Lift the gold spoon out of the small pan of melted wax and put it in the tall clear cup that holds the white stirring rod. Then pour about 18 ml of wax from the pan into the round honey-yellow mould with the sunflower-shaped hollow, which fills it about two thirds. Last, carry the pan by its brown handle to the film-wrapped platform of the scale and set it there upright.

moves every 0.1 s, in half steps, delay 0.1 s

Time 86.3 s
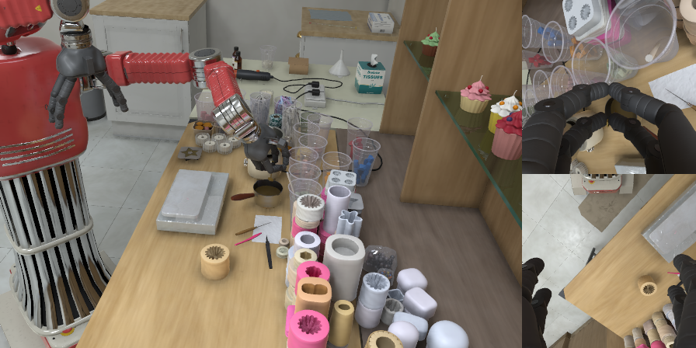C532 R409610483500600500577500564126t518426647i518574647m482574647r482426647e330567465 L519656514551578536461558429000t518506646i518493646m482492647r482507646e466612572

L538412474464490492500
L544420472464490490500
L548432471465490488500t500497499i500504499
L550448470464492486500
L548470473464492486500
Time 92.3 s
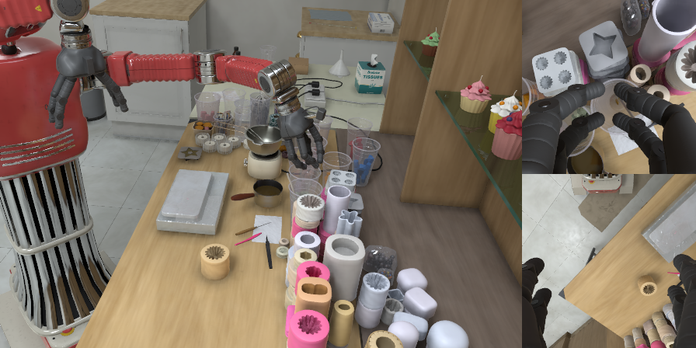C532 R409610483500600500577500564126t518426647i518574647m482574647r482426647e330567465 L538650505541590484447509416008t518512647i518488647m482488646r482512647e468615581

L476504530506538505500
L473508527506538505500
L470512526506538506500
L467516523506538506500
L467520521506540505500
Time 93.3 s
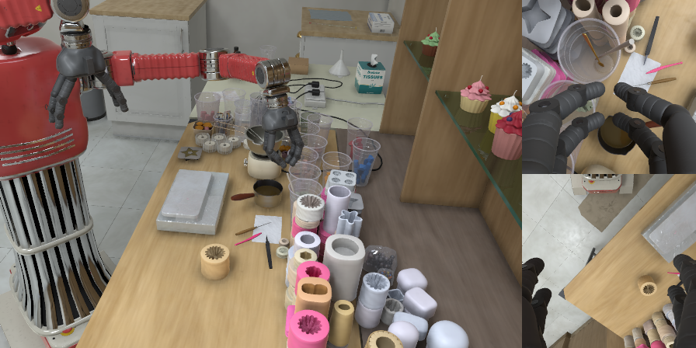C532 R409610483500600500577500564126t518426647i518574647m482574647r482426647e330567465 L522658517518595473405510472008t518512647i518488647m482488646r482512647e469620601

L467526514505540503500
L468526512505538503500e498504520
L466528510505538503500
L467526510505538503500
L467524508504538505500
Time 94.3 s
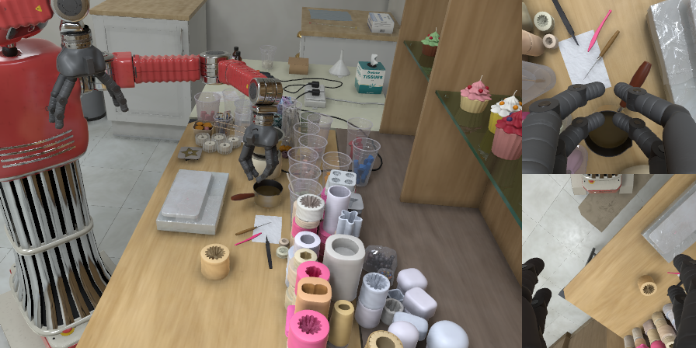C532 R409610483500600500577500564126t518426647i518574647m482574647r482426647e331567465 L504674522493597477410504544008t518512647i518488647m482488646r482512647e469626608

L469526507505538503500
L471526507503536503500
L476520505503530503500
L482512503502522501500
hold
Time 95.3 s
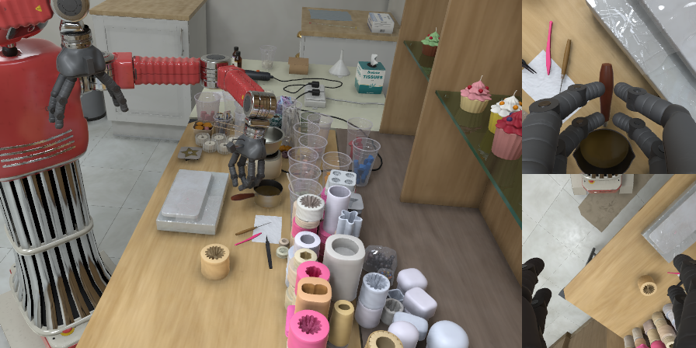C532 R409610483500600500577500564126t518426647i518574647m482574647r482426647e331567465 L495682524484598485432500573008t518512647i518488647m482488646r482512647e469628607

Lt500529506i500471506m500471506r500529506
Lt500546504i500451503m500451503r500549503
Lt500553497i500448497m500447497r500553497
Lt500535494i500462494m500462494r500538494
Lt500518495m500480495
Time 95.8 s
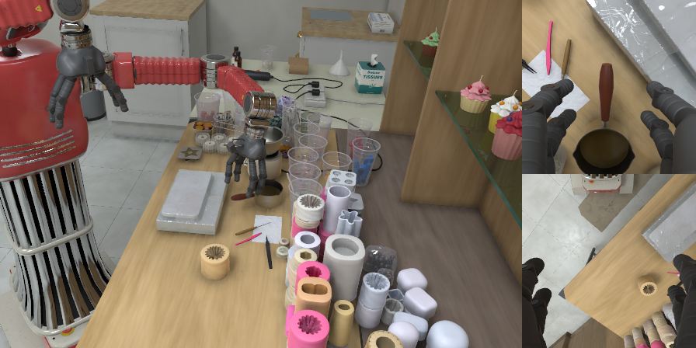C532 R409610483500600500577500564126t518426647i518574647m482574647r482426647e331567465 L495682524484598485432500573094t518556652i518446652m482446652r482554652e469628607

hold
Lt500502499
hold
L501500502t500492500i500502500m500503500r500498500
L500506500498502501500t500488500i500506500m500506500r500494500
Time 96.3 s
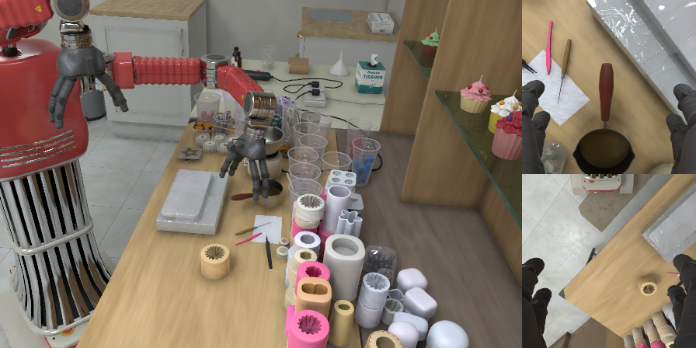C532 R409610483500600500577500564126t518426647i518574647m482574647r482426647e331567465 L495682524484598485432500573126t518574647i518426647m482426647r482574647e469628607

L502512499t500488500i500509500m500509500r500491500
L502516499t500491500i500511500m500510500r500490500
L502514499t500494500i500511500m500511500r500490500
L502514499t500495500i500511500m500511500r500490500
L502514499t500496500i500511500m500511500r500490500
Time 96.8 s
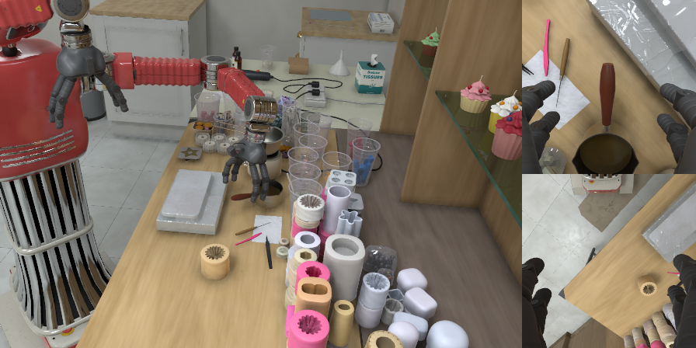C532 R409610483500600500577500564126t518426647i518574647m482574647r482426647e331567465 L495685524483597485433500574104t518559647i518439647m482439647r482562647e469630607

L502516499t500496500i500511500m500511500r500490500
L501516502t500495500i500511500m500511500r500490500
L501514502t500493499i500511495m500511495r500490497
L501514502t500492500i500511491m500511491r500489493
L500514500t500492498i500511486m500511486r500489489
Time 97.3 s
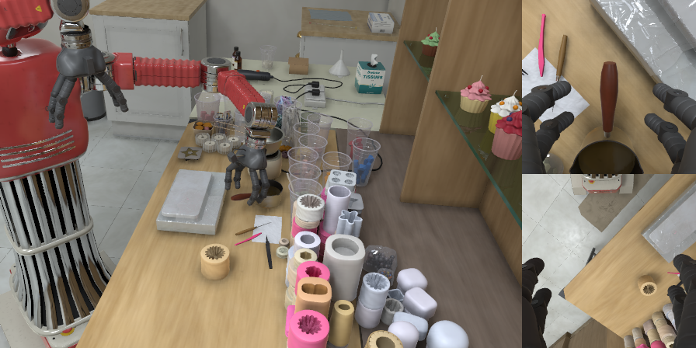C532 R409610483500600500577500564126t518426647i518574647m482574647r482426647e331567465 L495690524483597485433500574080t518551647i518455646m482456646r482547647e469631607

L500514500t500492495i500510488m500510488r500490487
L500514500500502500500t500492492i500510492m500510492r500490490
L499512502t500491489i500509496m500509496r500490494
L499506502t500491489i500503499m500503499r500497498e499498498
Lt500490492i500503500m500503500r500498499e500492500
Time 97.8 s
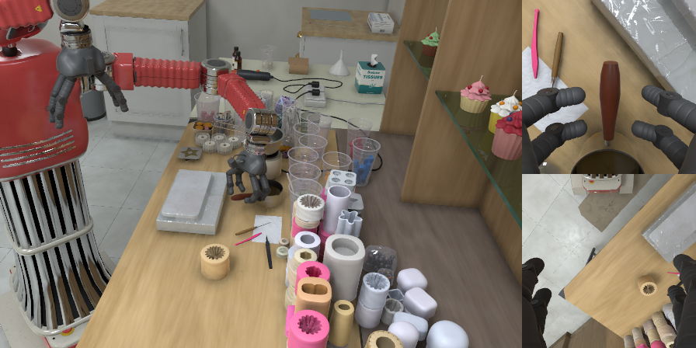C532 R409610483500600500577500564126t518426647i518574647m482574647r482426647e331567465 L495694523483597485433500574050t518537639i518472631m482472631r482530632e469633606

Lt500492496i500502500m500502500r500497500
Li500501500m500501500r500499500
Lt500501503i500508497m500508497r500491497
Lt500500501i500501500m500501500r500498500
Lt500498499i500501500r500499500
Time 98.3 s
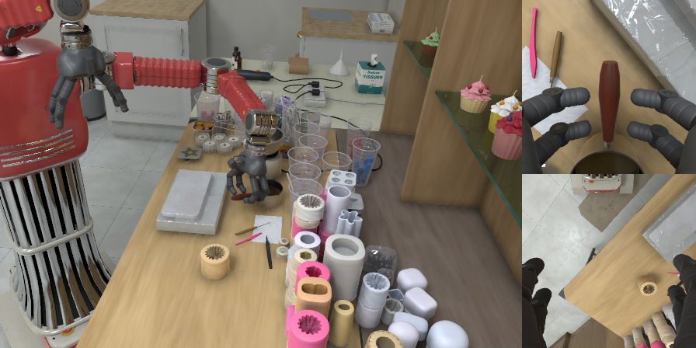C532 R409610483500600500577500564126t518426647i518574647m482574647r482426647e330567465 L495694523483597485433500574035t518527632i518476630m482476630r482526631e469632606

L500498500t500493498i500501501m500501501r500499501
Li500504500m500505500r500495500
Lt500495499i500505500m500505500r500495500
Lt500496499i500505500m500505500r500495500
Lt500497500i500505500m500505500r500495500
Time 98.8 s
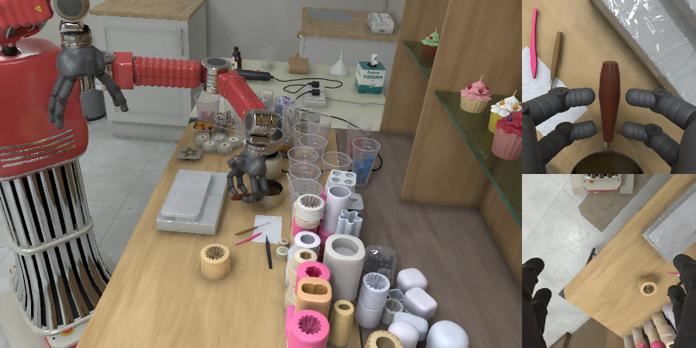C532 R409610483500600500577500564126t518426647i518574647m482574647r482426647e330567465 L495694523483597485433500574025t518522631i518480630m482481630r482520630e469632606

Lt500497500i500505500m500505500r500495500
Lt500497500i500505500m500505500r500495500
Lt500496500i500505500m500505500r500495500
Lt500496500i500505500m500505500r500495500
Lt500496500i500499500m500501500r500501500
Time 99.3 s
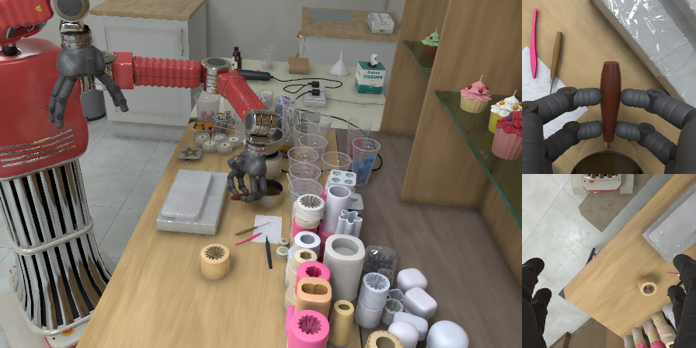C532 R409610483500600500577500564126t518426647i518574647m482574647r482426647e330567465 L495694523483597485433500574014t518517630i518487631m482487631r482514631e469632606

Lt500499499i500503498m500503498r500496498
Lt500491494i500515490m500515490r500484490
Lt500485489i500526481m500525481r500474481
Lt500482486i500528477m500529476r500470476
Lt500482487i500528478
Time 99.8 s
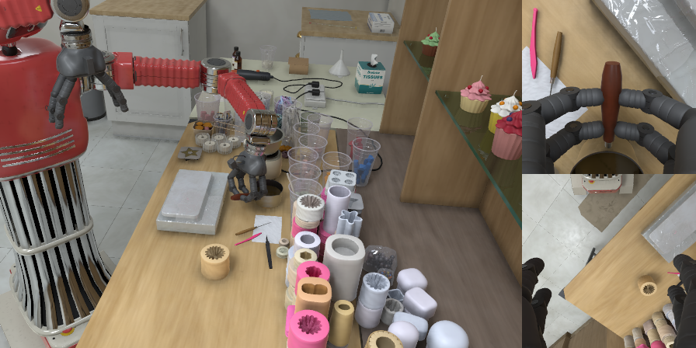C532 R409610483500600500577500564126t518426647i518574647m482574647r482426647e330567465 L495694523483597485433500574009t518514629i518489630m482488630r482513630e469632606

Lt500483488
hold
hold
L501488502
L499476502
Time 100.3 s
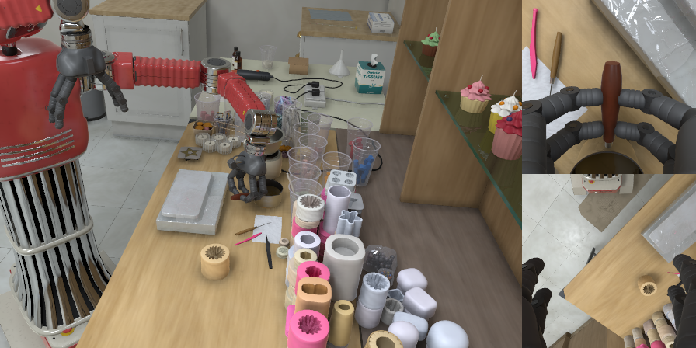C532 R409610483500600500577500564126t518426647i518574647m482574647r482426647e330567465 L495694523483597485433500574008t518513629i518489630m482488630r482513630e469632606

L496468501502500499500
L494464502503500497500
L492456502
L491452505503500497500
L485452507
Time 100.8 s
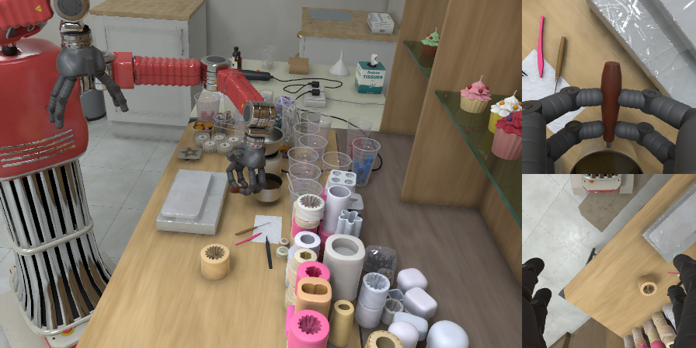C532 R409610483500600500577500564126t518426647i518574647m482574647r482426647e330567465 L494687524484598486433500574008t518513629i518489630m482488631r482513631e469629607

L481456508
L483464507
L489476505
L494486502
hold
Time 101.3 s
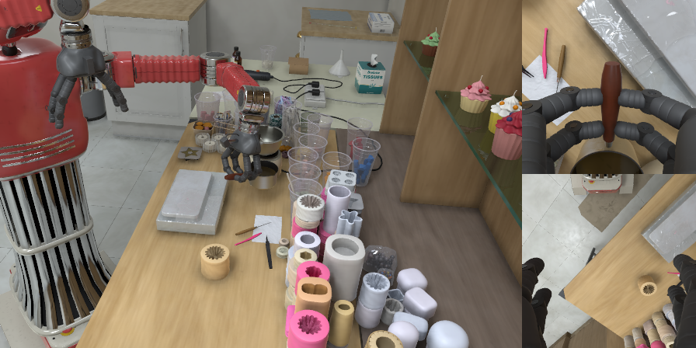C532 R409610483500600500577500564126t518426647i518574647m482574647r482426647e330567465 L491678525485598486433500574008t518513629i518489630m482488631r482513631e468627609

hold
L501496502
L500496500
L497496489
L492494475
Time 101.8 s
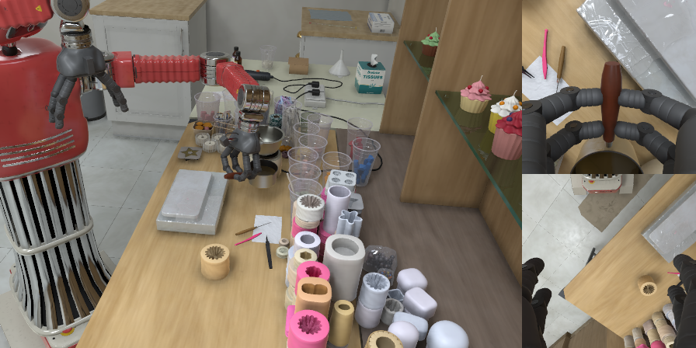C532 R409610483500600500577500564126t518426647i518574647m482574647r482426647e330567465 L491678525484598487433500574008t518513629i518489630m482488631r482513631e468627609

L488494460
L483492445t500483489i500528479m500529475r500470475
L479492425499498498500
L476492413
L473492406
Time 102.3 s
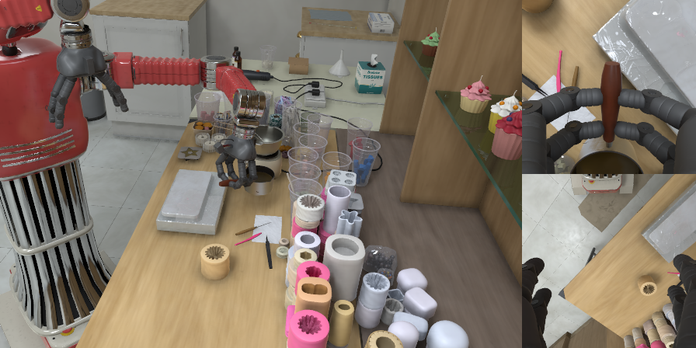C532 R409610483500600500577500564126t518426647i518574647m482574647r482426647e330567465 L487677512484598486433500574008t518513629i518489630m482488631r482513631e470627598

L472490402501500496500e493490408
L469488399e487486403
L470490400e482490405
L472492400497498497500e477494411
L473492404494498495500
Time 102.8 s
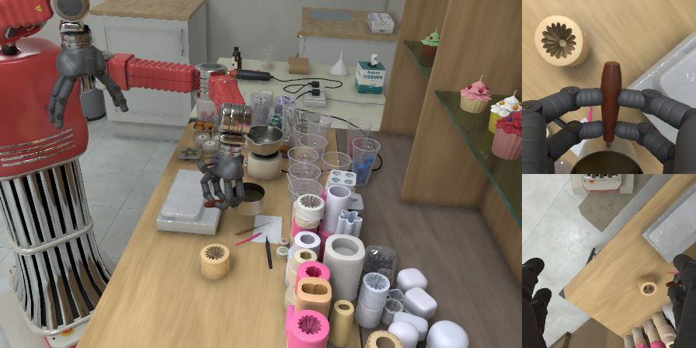C532 R409610483500600500577500564126t518426647i518574647m482574647r482426647e330567465 L479675486486598486433500574008t518513629i518489630m482488631r482513631e467625573

L472490408494500494500
L473494416493500490500
L476496422488500489500
L478498427488500487500
L479496431487500485500
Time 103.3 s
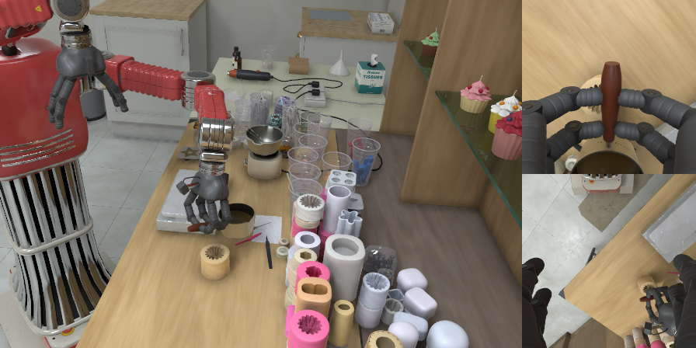C532 R409610483500600500577500564126t518426647i518574647m482574647r482426647e330567465 L473675461491598480432509573008t518513629i518489630m482488631r482513631e460624553

L478496434485500486500
L479498439486500488500
L482498447488500489500t500484490m500529474
L488496460491500490500
L490496474493500492500
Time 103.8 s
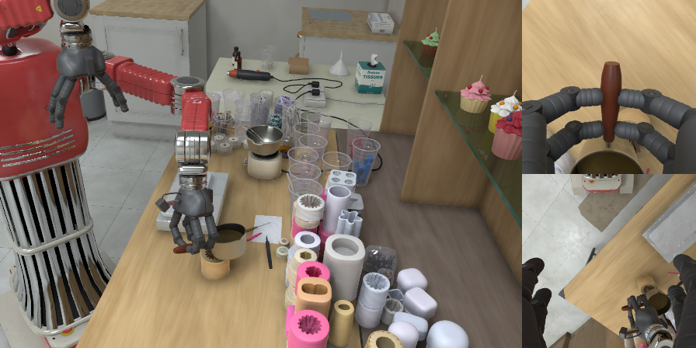C532 R409610483500600500577500564126t518426647i518574647m482574647r482426647e330567465 L468676444501595468434525571008t519513629i518489630m482488631r482513631e454625543

L495496489
hold
hold
hold
hold
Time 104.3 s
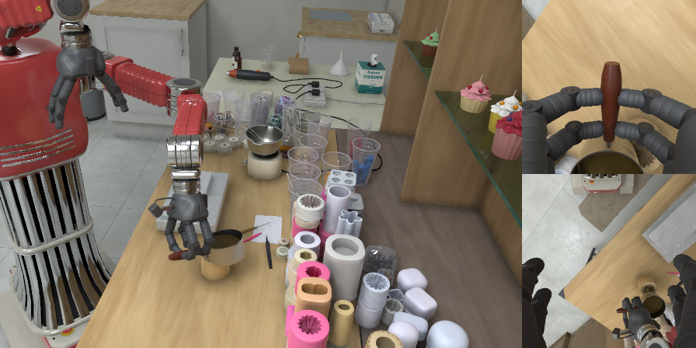C532 R409610483500600500577500564126t518426647i518574647m482574647r482426647e330567465 L467676440504594465435529570008t519513630i518489630m482488631r482514631e453625542

hold
hold
hold
hold
hold
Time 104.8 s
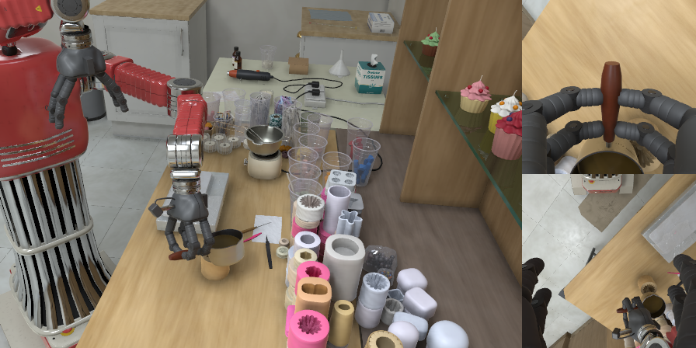C532 R409610483500600500577500564126t518426647i518574647m482574647r482426647e330567465 L467676440504594465435529570008t519513630i518489630m482488631r482514631e453625542

hold
hold
hold
L499492504497500497500
L497490505494500494500
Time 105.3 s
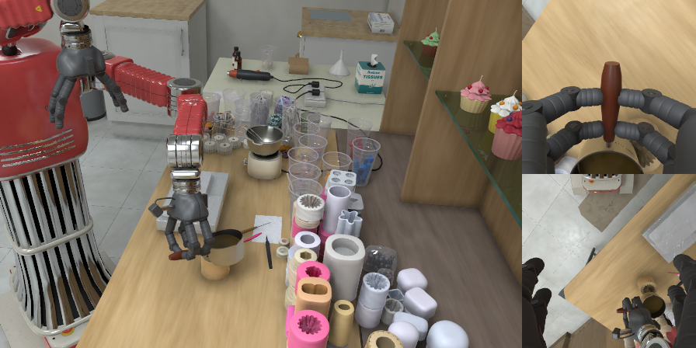C532 R409610483500600500577500564126t518426647i518574647m482574647r482426647e330567465 L467676440504594465435529570008t519513630i518489630m482488631r482514631e453625542

L497492505488500489500
L495492506485500486500
L496494507485500484500
L496492507485500484500
L495494506485500486500
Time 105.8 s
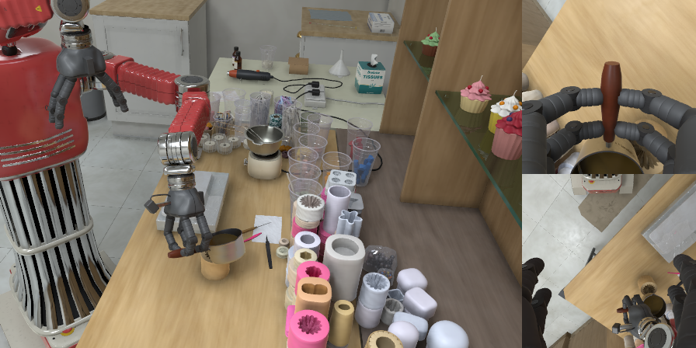C532 R409610483500600500577500564126t518426647i518574647m482574647r482426647e330567465 L466675440513589456438542567008t519513630i518489630m482488631r482514631e458625549

L495494506488500489500
L497496503494500494500
L497494503496500495500
Lm500529473r500470474
L499494502499500496500
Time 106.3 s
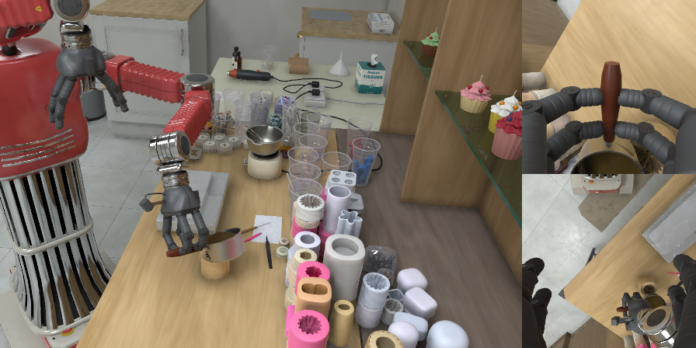C532 R409610483500600500577500564126t518426647i518574647m482574647r482426647e330567465 L466674441520583448442553562008t519513630i518489630m482488631r482514631e460626554

hold
L499496502499500498500
hold
L501496504502500499500
L502496499508500506500
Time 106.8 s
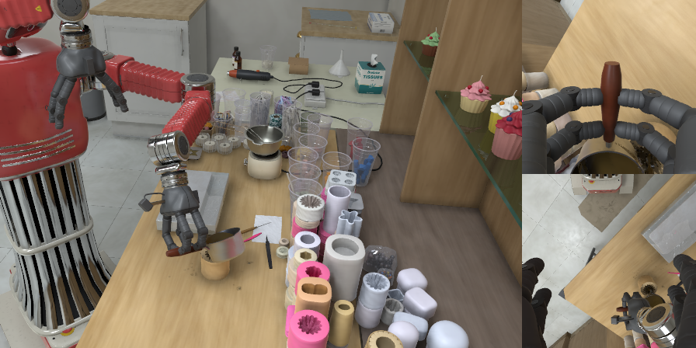C532 R409610483500600500577500564126t518426647i518574647m482574647r482426647e330567465 L466674441521582447443555561008t519513630i518489630m482488631r482514631e461626554

L503496497517500514500
L505496494523500520500
L505496494525500520500
L503498497522500516500
L502498499514500512500
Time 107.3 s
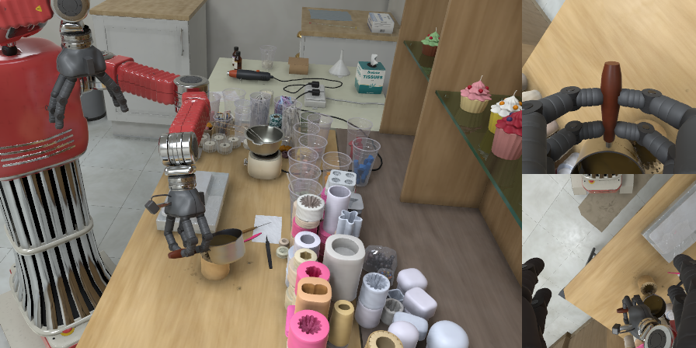C532 R409610483500600500577500564126t518426647i518574647m482574647r482426647e330567465 L467675440509591460437537568008t519513630i518489630m482488631r482514631e456625546

L501498502508500506500
hold
hold
hold
hold
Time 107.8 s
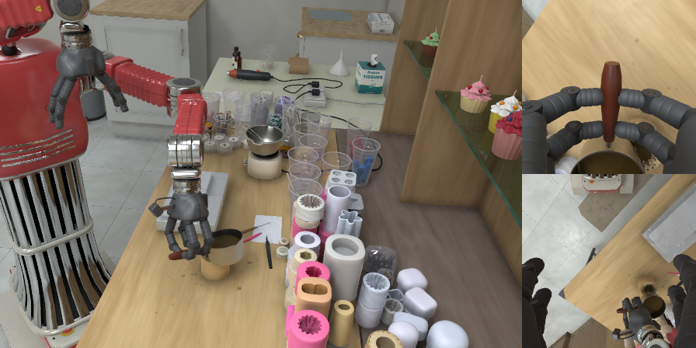C532 R409610483500600500577500564126t518426647i518574647m482574647r482426647e330567465 L467675440504594466435528571008t519513630i518489630m482488631r482514631e453625541

L501494502500500500500
hold
hold
L499496502t500485491i500527479m500530472
hold
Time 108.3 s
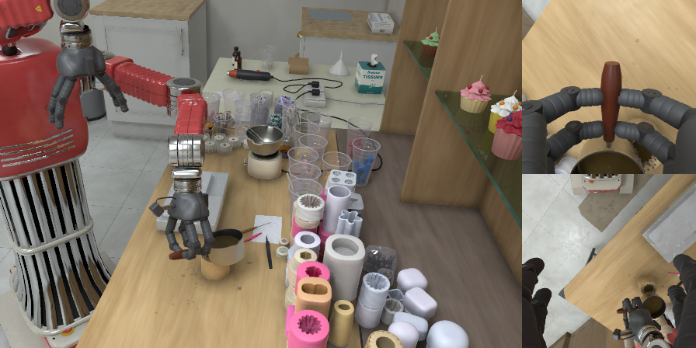C532 R409610483500600500577500564126t518426647i518574647m482574647r482426647e330567465 L467675440503594466435528570008t519513630i518489630m482488631r482514631e453625541

hold
hold
hold
hold
hold
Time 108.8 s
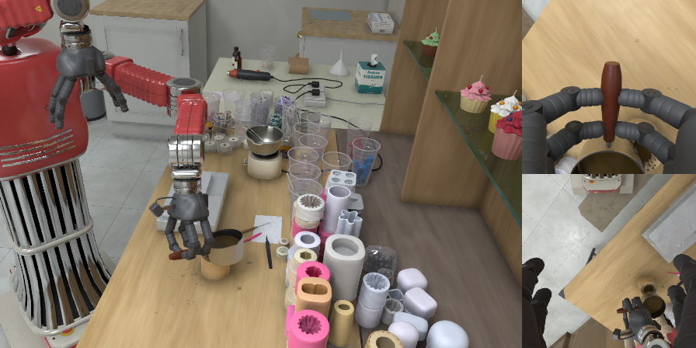C532 R409610483500600500577500564126t518426647i518574647m482574647r482426647e330567465 L467675440503594466435528570008t519513630i518489630m482489631r482514631e453625541

hold
hold
hold
L496494507505500503500
L491494513508500506500
